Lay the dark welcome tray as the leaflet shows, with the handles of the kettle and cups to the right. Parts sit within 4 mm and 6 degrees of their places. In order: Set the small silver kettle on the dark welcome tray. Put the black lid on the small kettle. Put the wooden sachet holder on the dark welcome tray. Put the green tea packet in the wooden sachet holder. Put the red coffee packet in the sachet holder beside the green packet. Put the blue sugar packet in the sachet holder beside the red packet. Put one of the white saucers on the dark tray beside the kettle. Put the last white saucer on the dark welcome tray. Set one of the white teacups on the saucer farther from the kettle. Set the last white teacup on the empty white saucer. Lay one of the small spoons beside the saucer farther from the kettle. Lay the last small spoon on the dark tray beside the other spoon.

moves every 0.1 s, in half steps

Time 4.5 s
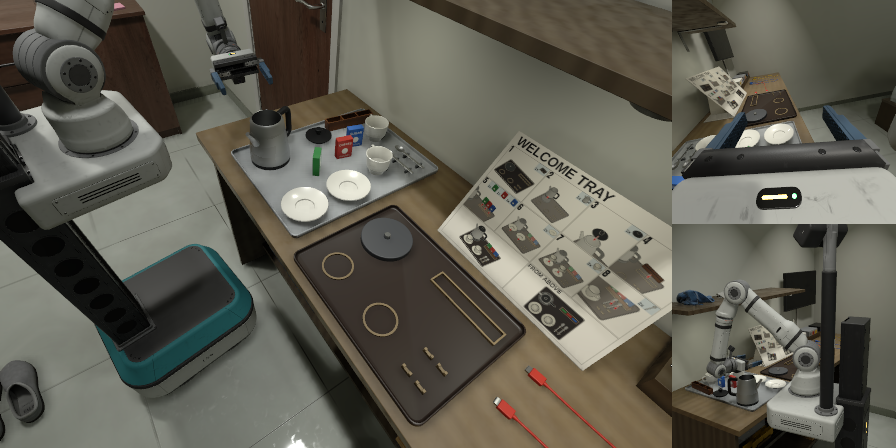C549 R447603455545507411411505455110e405510481

hold
B500500498
B500500494
B500500487
B500500478
R501500498 B500500469
B500499461
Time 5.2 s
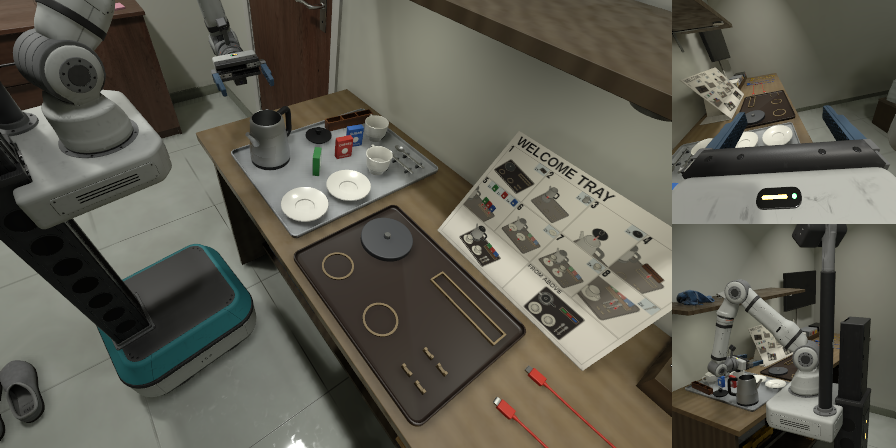C549 R448603452542507410409506458110e407510480

B499499453
B499498444
B500497437
R502500498 B500497429
B500496421
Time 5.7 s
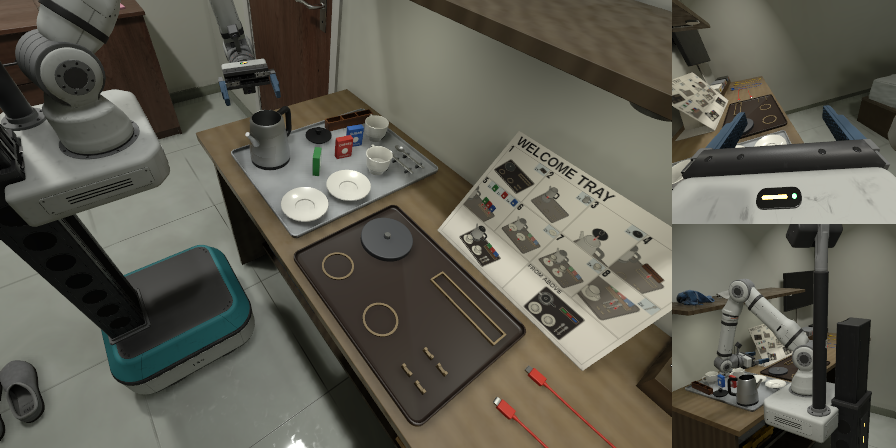C549 R452603441531507405405505469110e416510472

B500495415
B500494410
B500493405
B500491400
R500500498 B500489397
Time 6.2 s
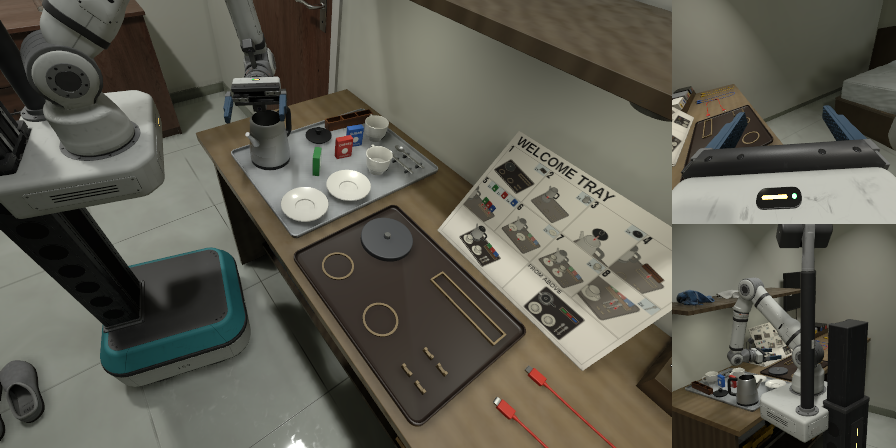C549 R457603417506507400400505494110e429510457

R500500498 B499489390
B501486387
B502483386
R503502497500502500500 B502483381
B503481378
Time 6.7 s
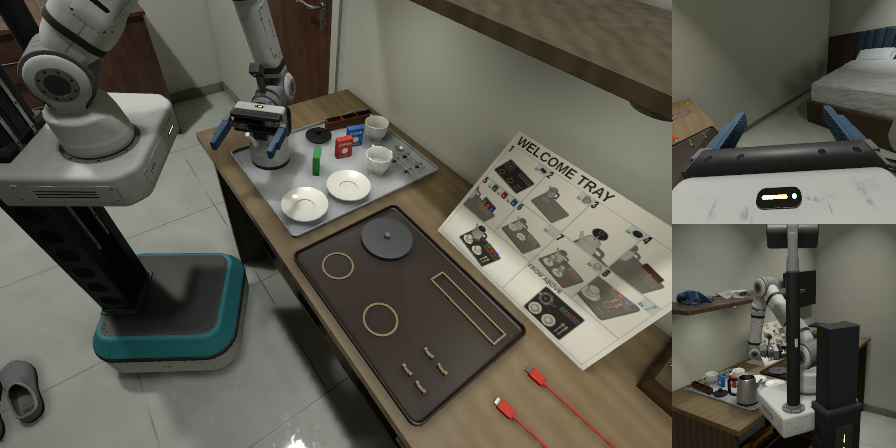C549 R453603388475507404404506526110e439510435

B505477385
B503479390
B502478388
B504471401
B501473406
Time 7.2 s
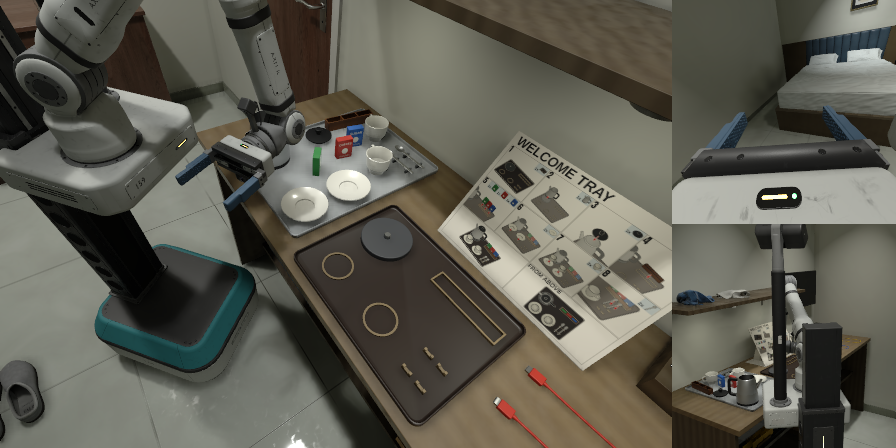C549 R443603355444507418418505557110e445510406

B498472398
B500466409
B500465412
B498465406
B501460418
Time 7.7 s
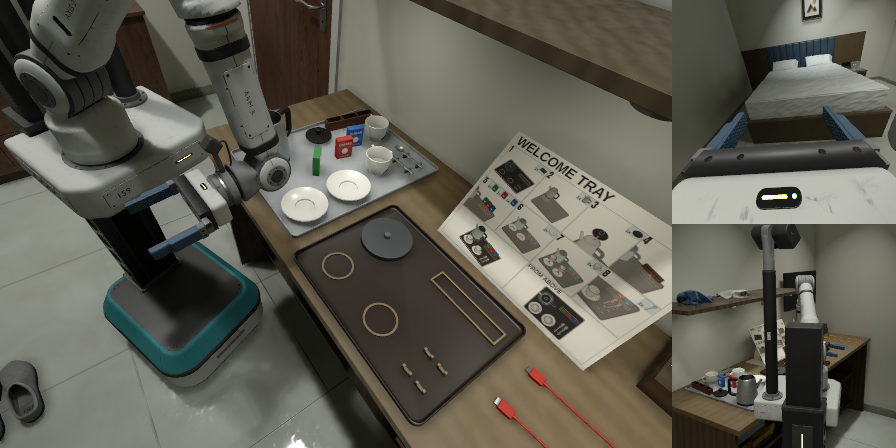C549 R425603337422507438438506578110e441510380

B500460429
B498460427
B499455438
B498454448
R501500502500498500500 B495454446
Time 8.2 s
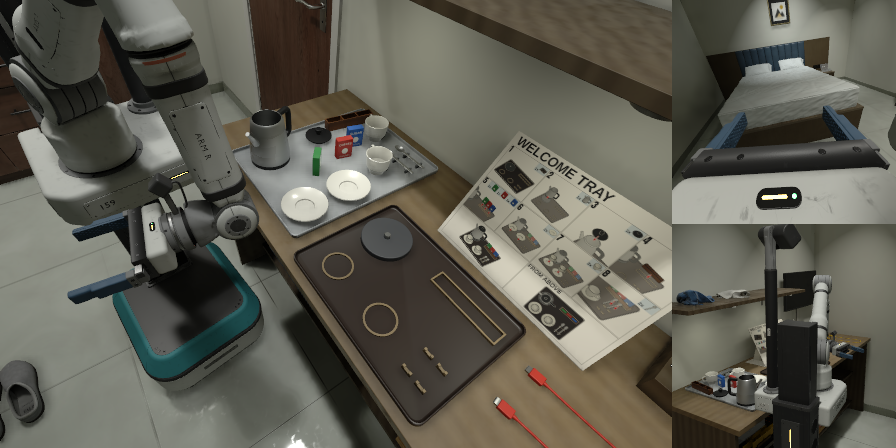C549 R406603320409507460460505592110e434510361

B496452451
B496451456
B496450456
B497449461
R500500500 B497448468
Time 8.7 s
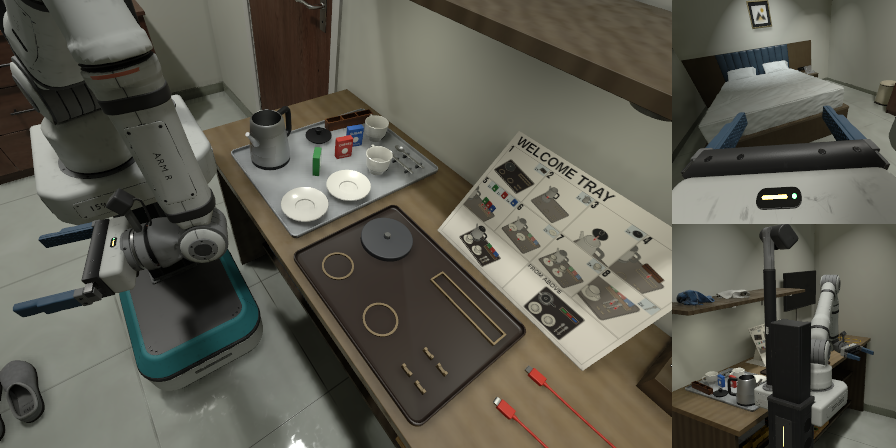C549 R395603315404507471472505596110e429510352

B498447473
B499447475
hold
B505446488
B514446489
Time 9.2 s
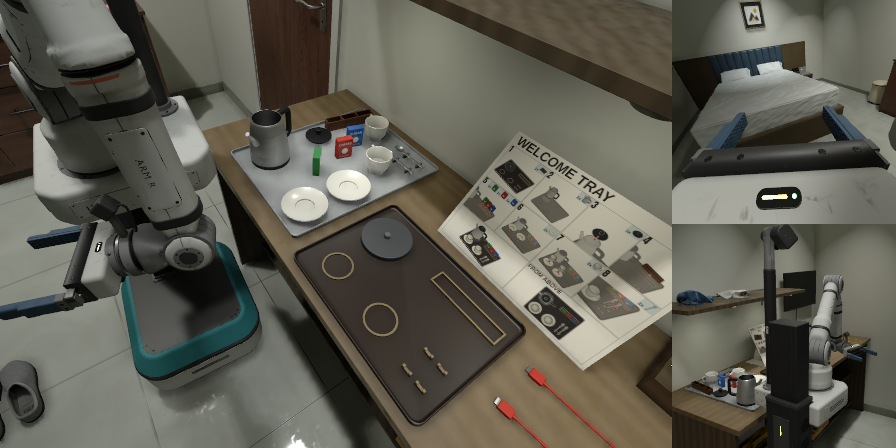C549 R390603315403507477477506597110e425510349

B525447503
R504502496 B534448514
B540449518
B544450519
R500500498 B548451519
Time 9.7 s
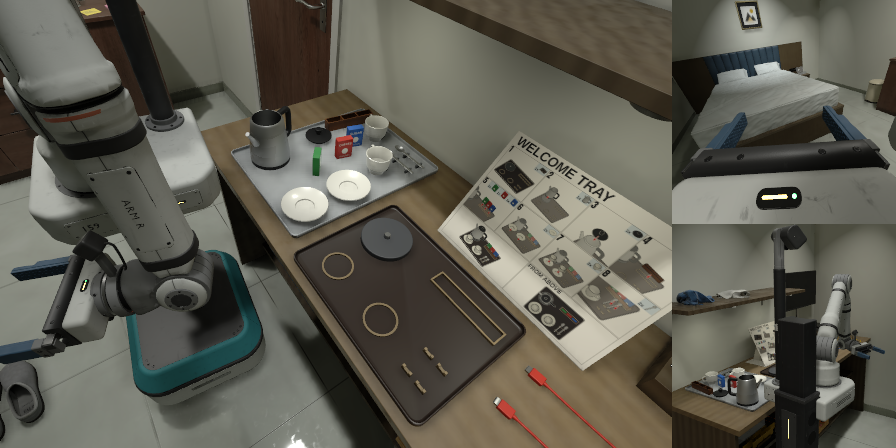C549 R395603299402507479480506598110e431510332

B551451519
B551452520
B550453520
B547453520
B542454520
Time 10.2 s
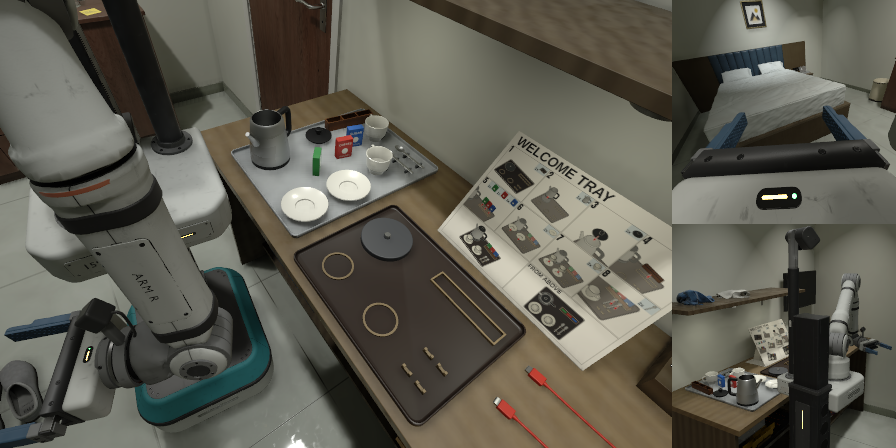C549 R406603277402507479480505598110e442510311

B535454520
B528454521
B520454521
hold
B507454525
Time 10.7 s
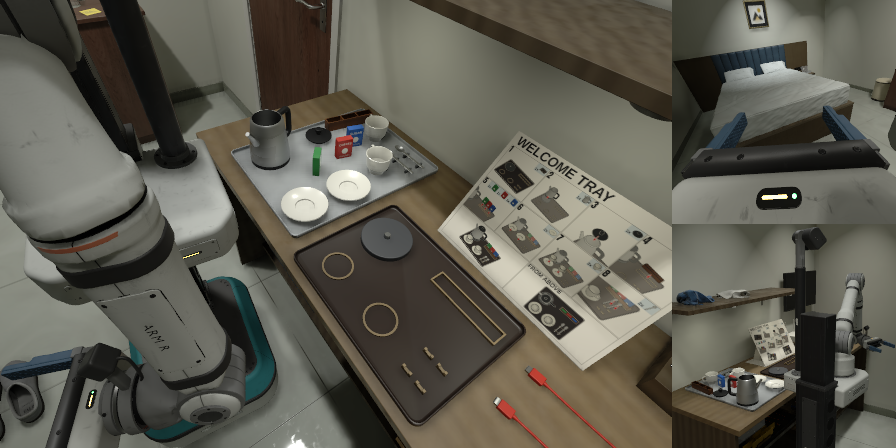C549 R411603268402507479480505598110e447510303

B505455523
B506456524
B507456532
R500500500 B507456545
B507457558
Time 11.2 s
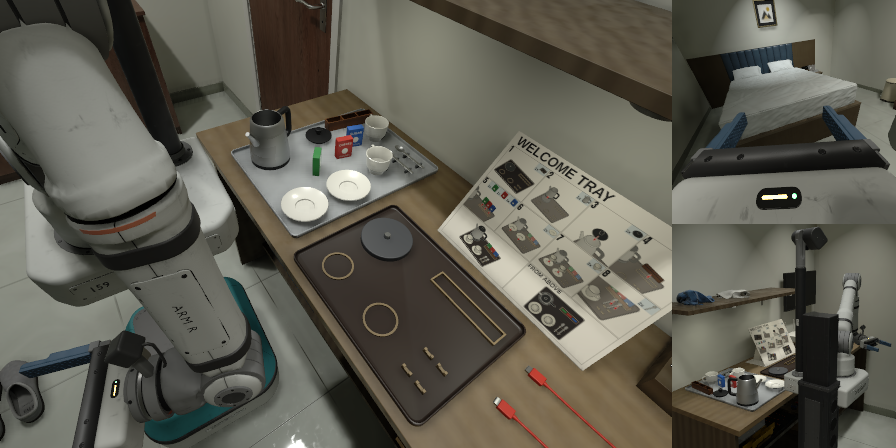C549 R418603269404507472472505596110e451510306

B507458565
B507459573
R500500500 B507459585
R502500502 B507460596
B508462607
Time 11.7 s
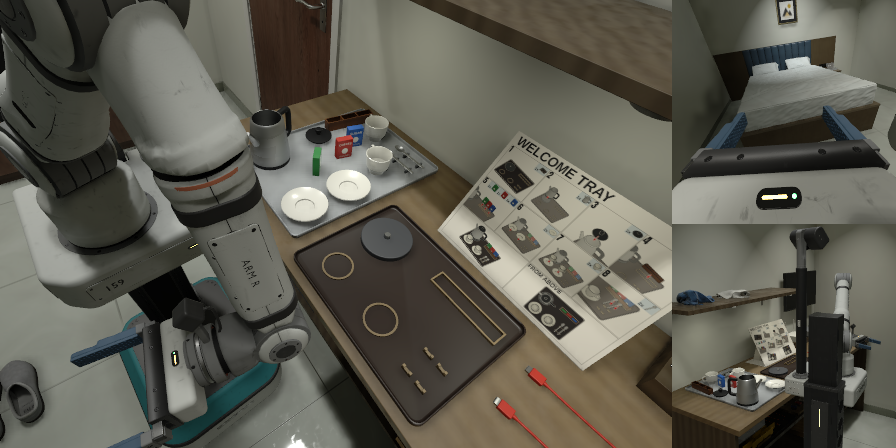C549 R433603274410507457458505590110e460510315

R502500500 B507463617
R502500501500498500500 B506464627
B505466634
B505469638
R502500501 B505472645
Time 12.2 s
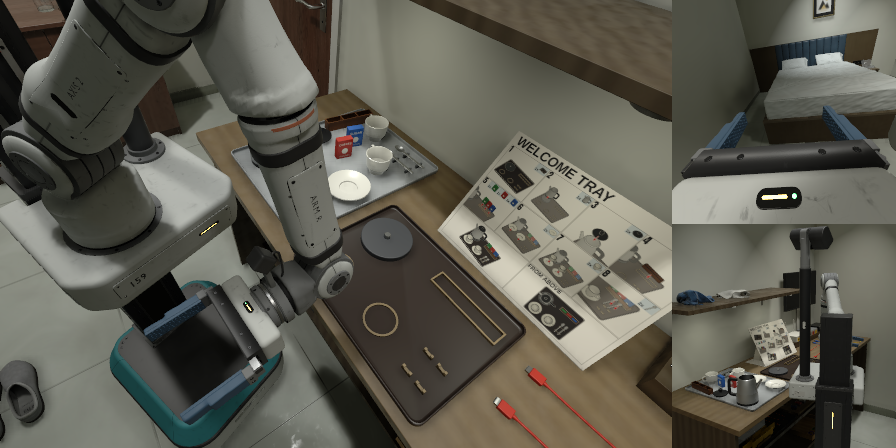C549 R454603285424507436436505577110e471510331

B505473650
B505477649
B506481644
B506483644
B507485643
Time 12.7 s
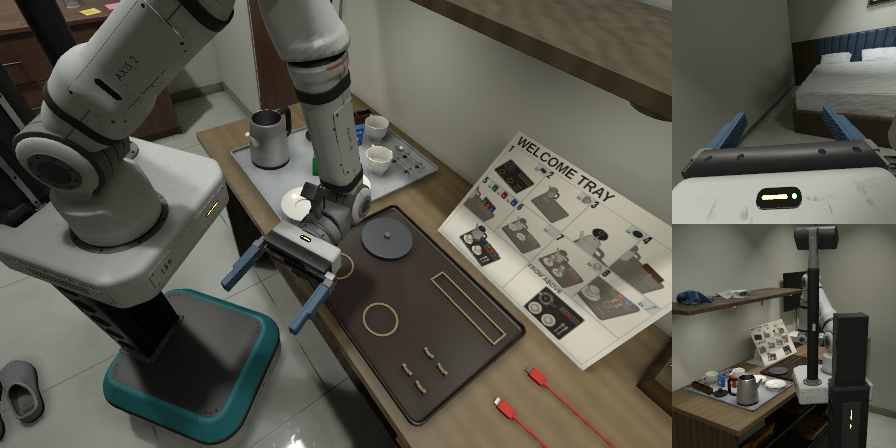C549 R477603308450507414414505551110e476510357

B508489634
B508490629
B506489626
B508495611
B508499599
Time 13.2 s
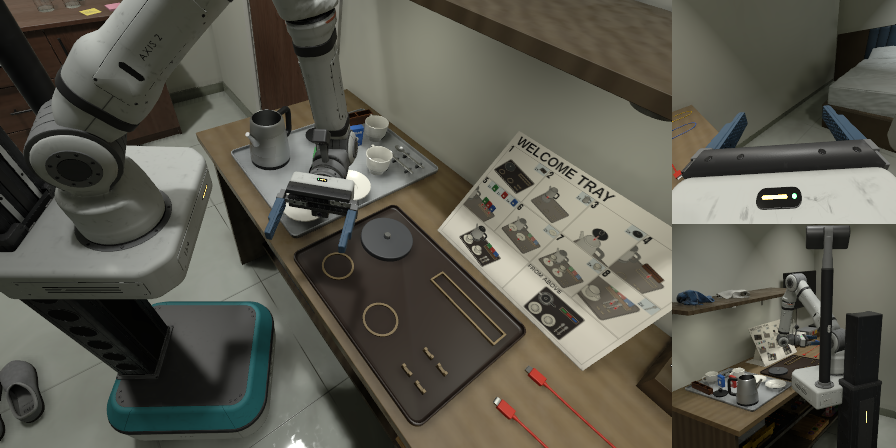C549 R490603334478507403403506523110e475510384

B507496594
B508499587
B508503576
B506501572
R496498493 B505503565
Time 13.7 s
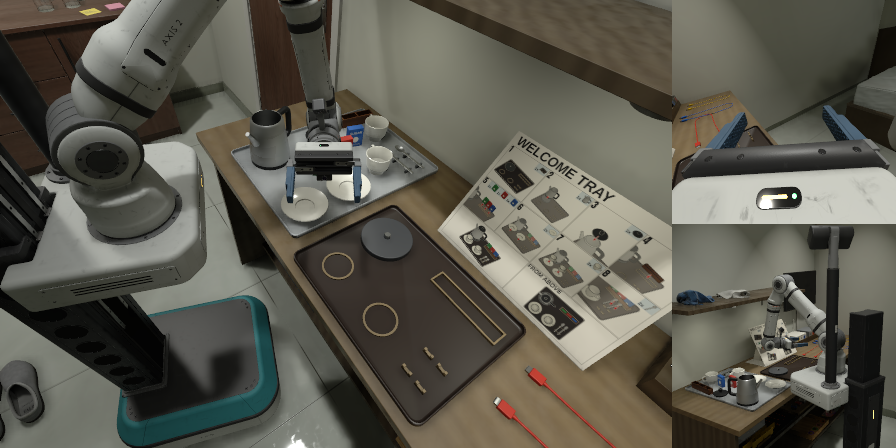C549 R496603360504507400400505497110e469510401

R499498494500502500500 B505506551
B504506544
B502506535
B501507524
hold
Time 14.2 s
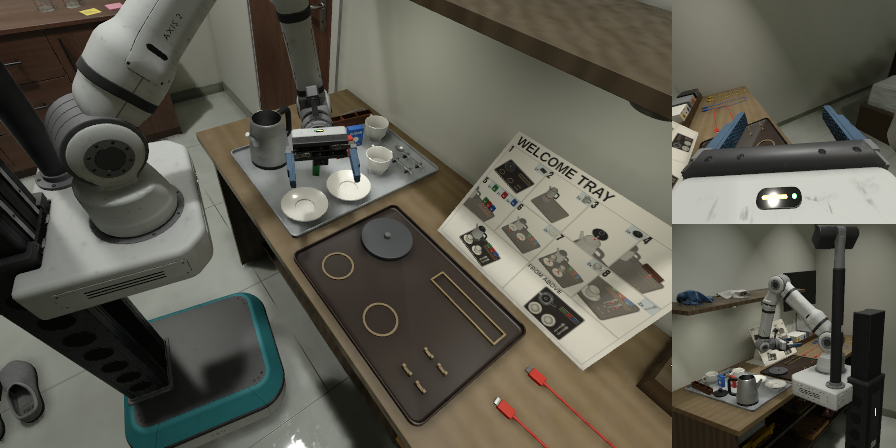C549 R497603370513507401401505487110e466510409

R500502498
hold
hold
hold
hold
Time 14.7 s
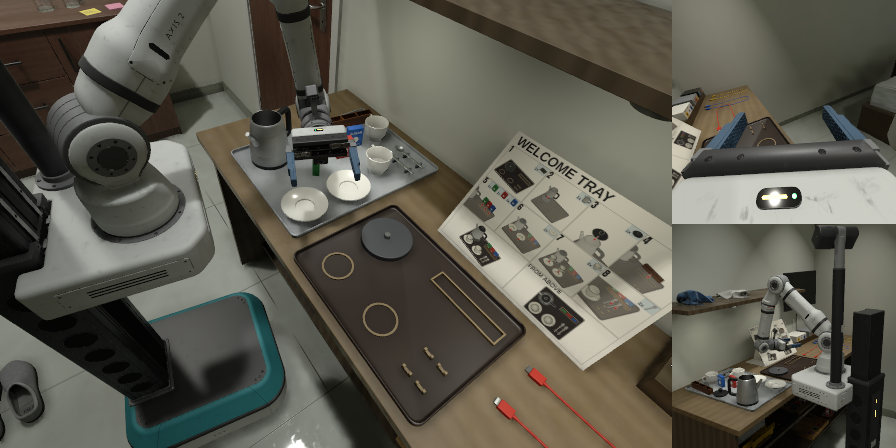C549 R497603372515507401401505485110e466510409

B500500500
hold
Re496500496
R498498498e492502492
Re488504491
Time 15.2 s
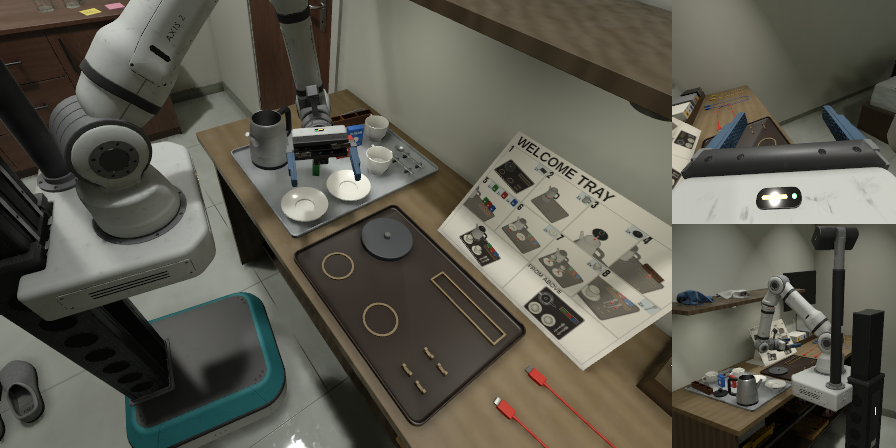C549 R497603371515507401401505485110e465511409

Re485504489
Re483508487
R500496500e481508485
Re479510483
Re477512481
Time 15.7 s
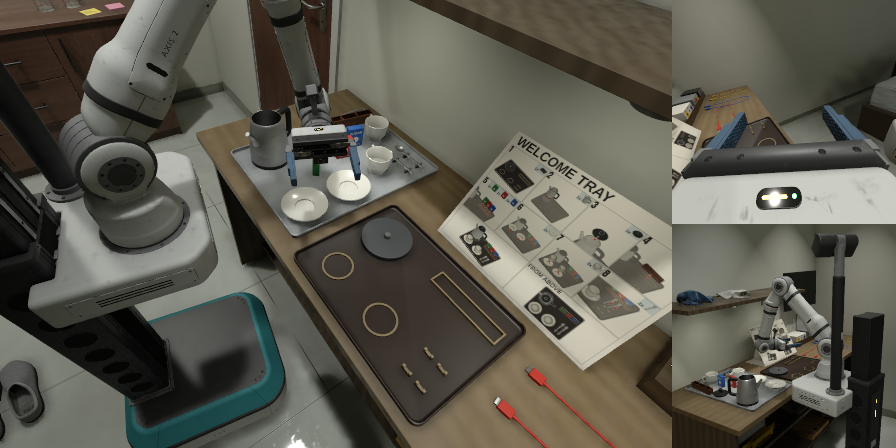C549 R498603371515507401401505485110e461513405

Re477516481
Re477516481
Re477516481
Re477518481
R498500500e477518481
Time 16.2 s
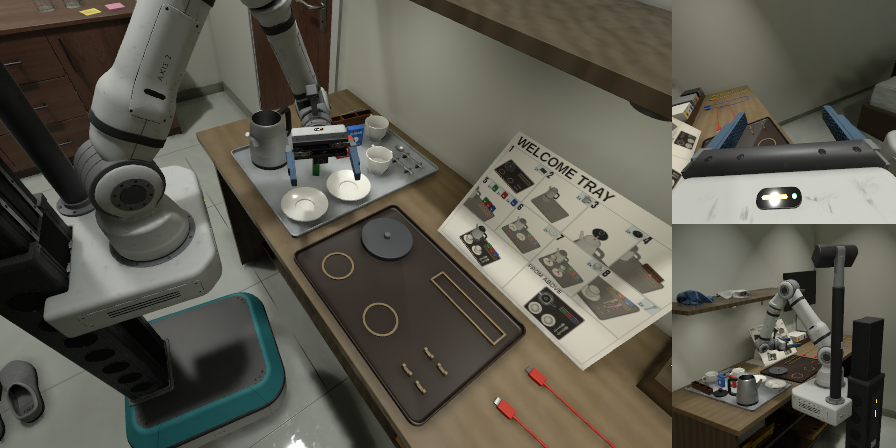C549 R498603372515507401401505485110e454517400

Re477520481
Re477520481
Re477522481
Re477522481
R500500498e479522481
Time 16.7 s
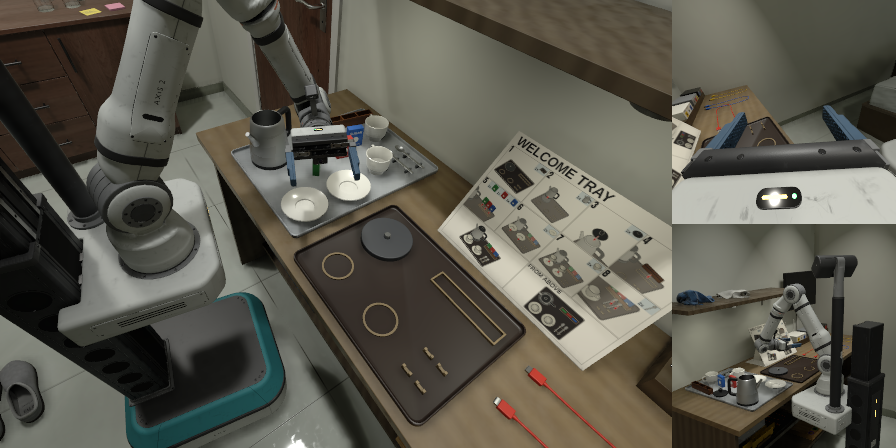C549 R497603372515507401401505485110e448522394

Re483520485
Re488516491
Re492512494
R500502500
hold
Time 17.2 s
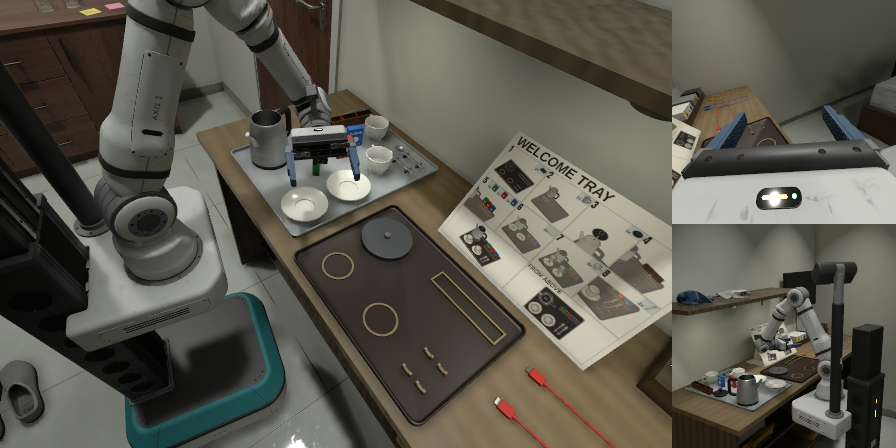C549 R497603371515507401401505485110e444525391

hold
hold
R496478504508500494500
R493454512519498487500
R483450529537494484500
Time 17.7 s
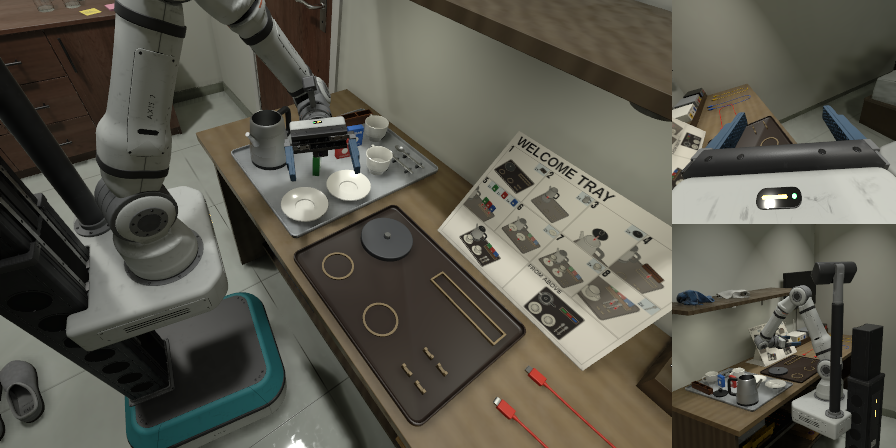C549 R497598373516513402402511485110e439522388

R476458547549490484500
R473470559557488487500
R469482566560488491500
R467494572560486495500
R464500580560484499500
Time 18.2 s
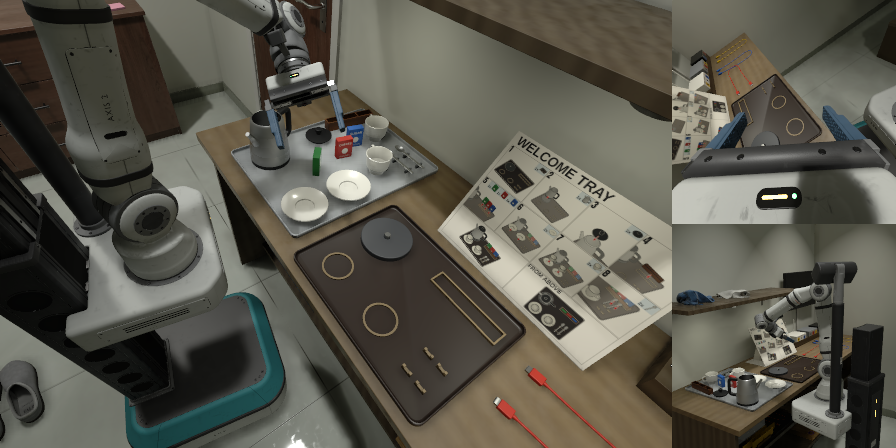C549 R489591389529558424405529486110e417515371

R460506586560484505500
R456512592560484507500
R453516598561486511500
R449518603561488513500
R447522609561488515500
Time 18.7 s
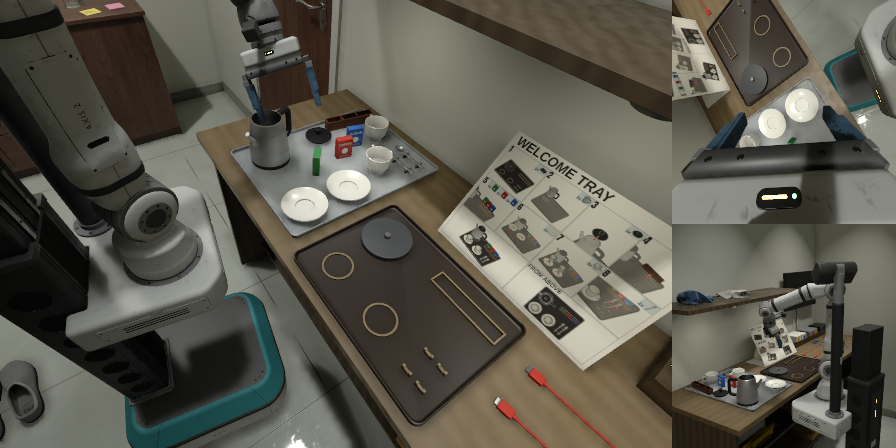C549 R476594415531590471405529490110e406514358

R443526615559490517500
R442530621557494521500
R442538625555498525500
R448548623547504526500
R453556614539508526500
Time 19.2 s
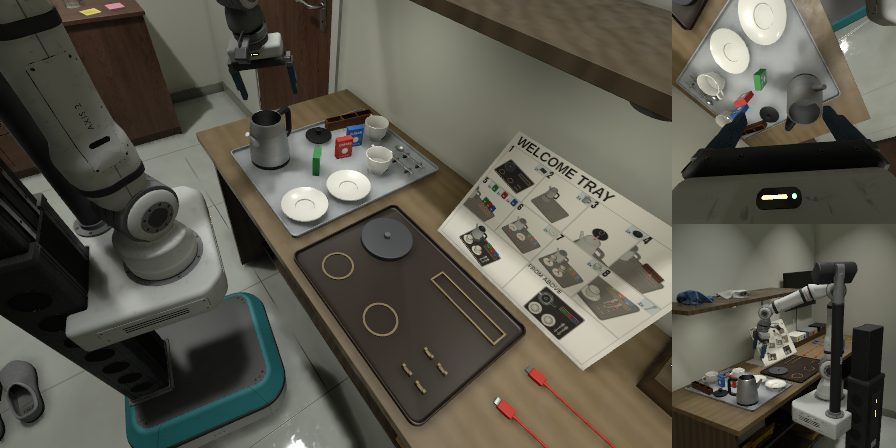C549 R461602447513597520401514498110e407514359

R464560594525506523500
R477558569513502515500
R486552545502500510500
R493544524496500508500
R498526508
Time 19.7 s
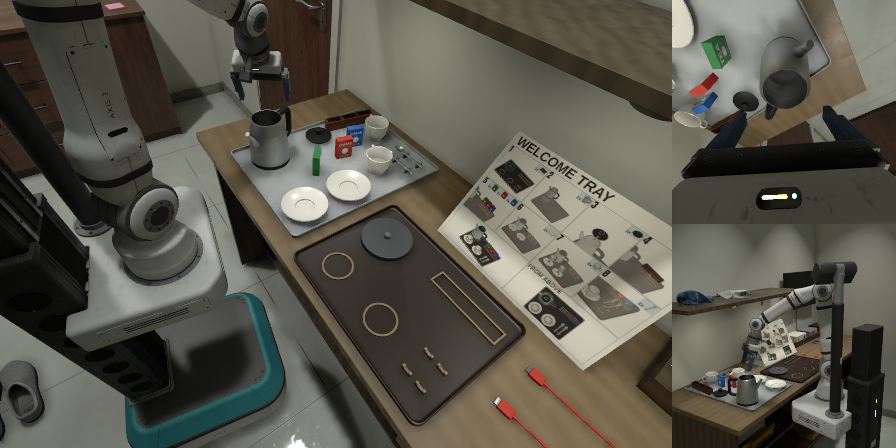C549 R455615464502595530400501502110e415515374

R500510502
hold
hold
R498518502
R498536502498500500500
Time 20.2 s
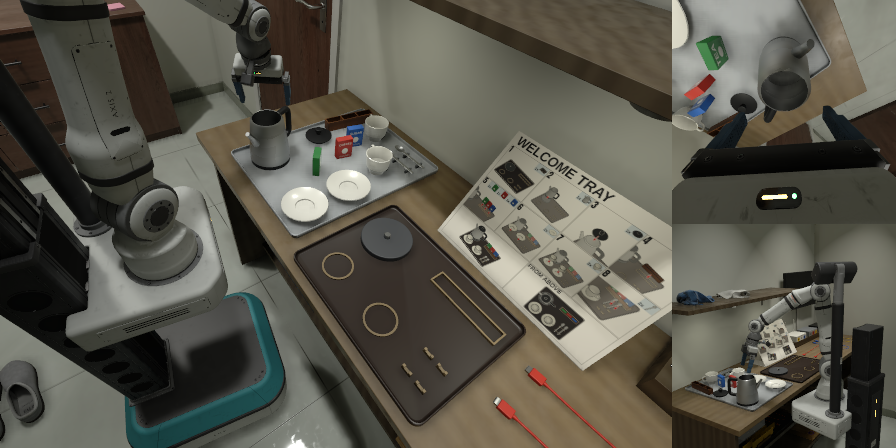C549 R455618464500596529400500502110e416516375

R498546506
R498548510
R499548512
R499546512
R500538510
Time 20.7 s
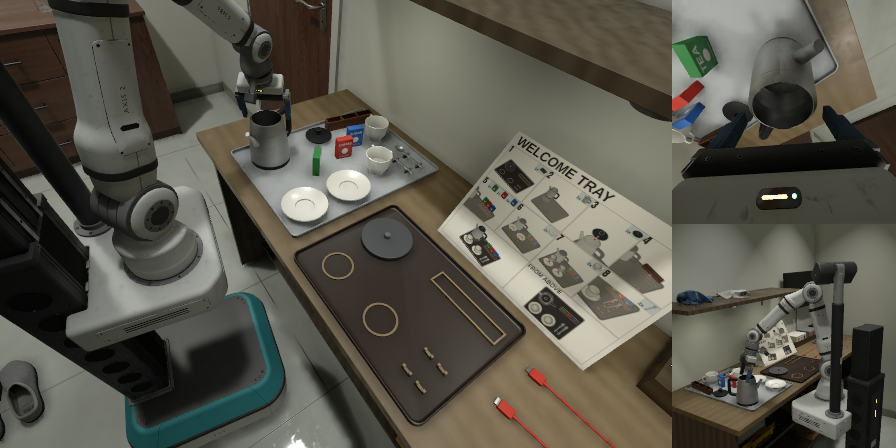C549 R454632467500596528400500502110e421518384

R500528508
R500514504
hold
hold
R500500500500500500469
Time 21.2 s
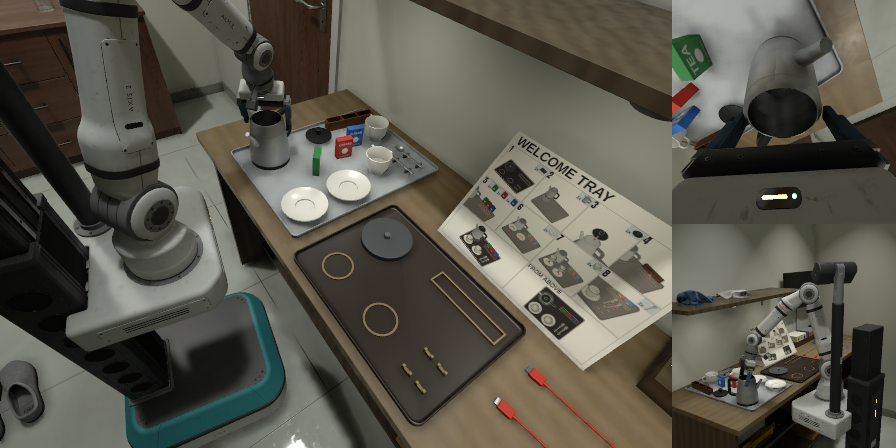C549 R454635468500596528400500502110e422518387

hold
hold
hold
hold
hold
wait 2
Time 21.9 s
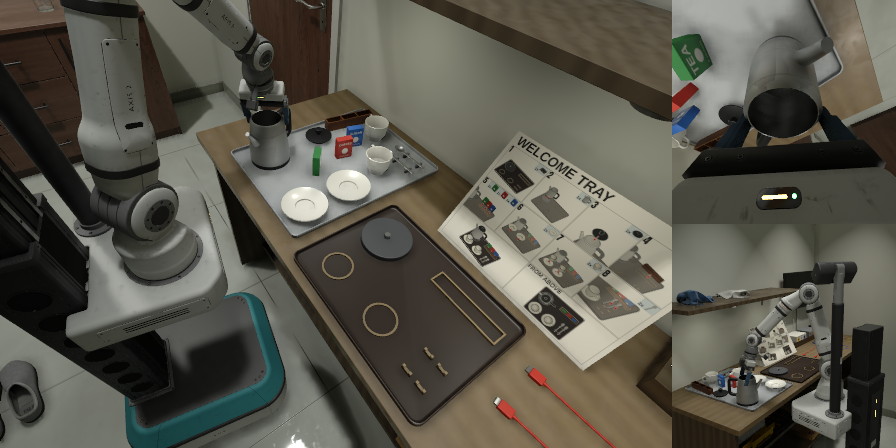C549 R454636468500596528400500502095e422518387

R502478500
R508456498500502500500
R531434486500510498500
R557422473500522498500
R582424458500538500500
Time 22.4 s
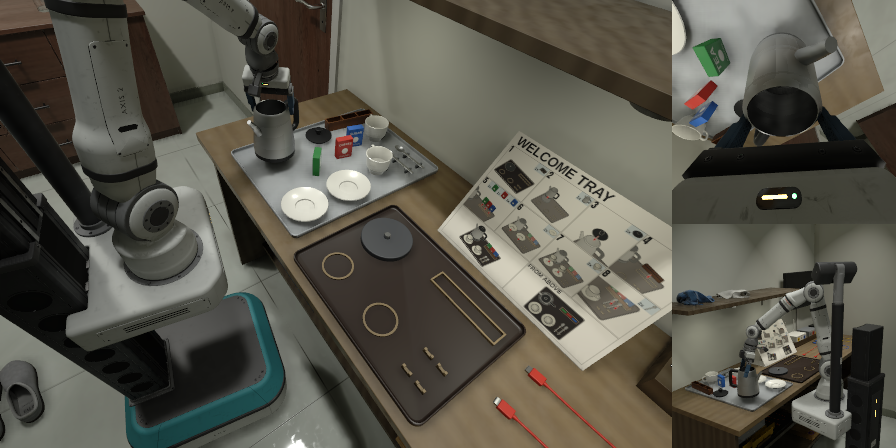C549 R461623465503596528400500510093e420517380

R593438444500552500500
R599458431500560498500
R596470423500564498500
R594480415500564500500
R590486412500562500500
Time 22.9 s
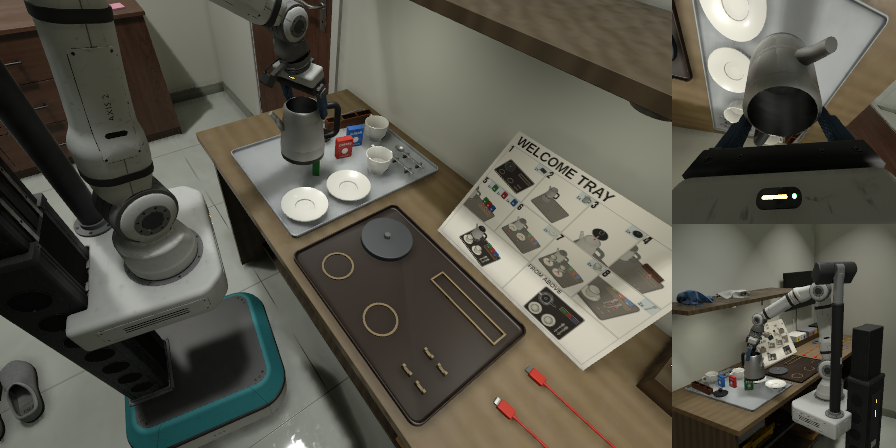C549 R484613449515596523417500555093e419515372

R588490408500562498500
R586490406500564498500
R586490404500564498500
R584492404500562500500
R581494402500562500500
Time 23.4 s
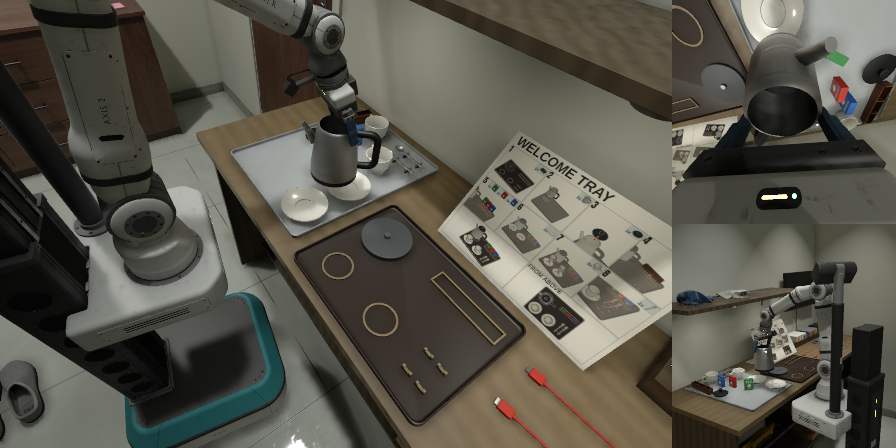C549 R510611422526596509467500594093e423516370

R581496402500564498500
R581500402500564498500
R580506404500562500500
R576520406498560500500
R570534415498554500500
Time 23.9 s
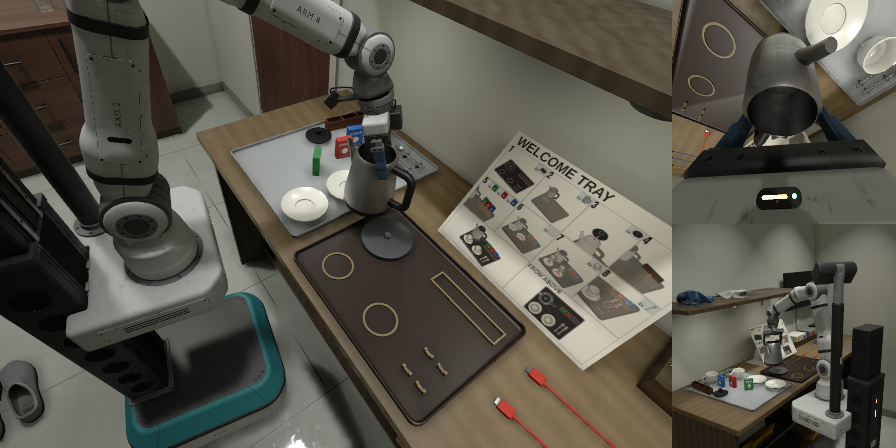C549 R532613396527596493524501597093e435518371

R557546431500538500500
R542552450500522500500
R523546471500510500500
R509536488500504500500
R502520496
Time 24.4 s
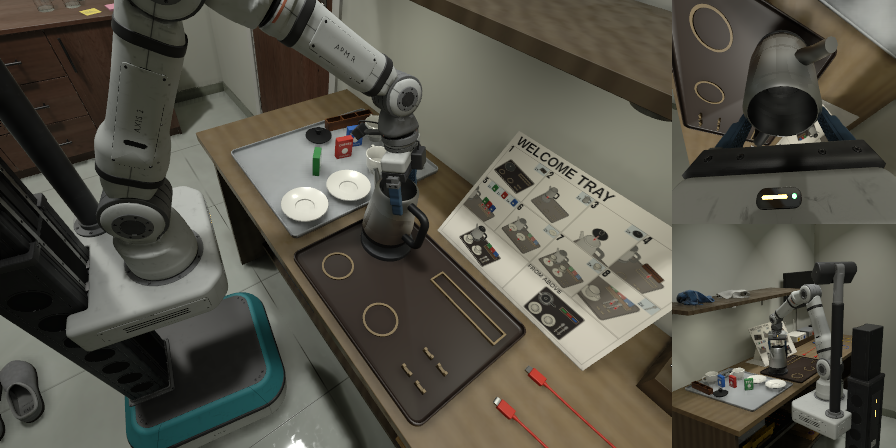C549 R542626384525596487543501590093e448523372

hold
hold
hold
R500500500500498498500
R504504498498496498500
R504504498498494498500
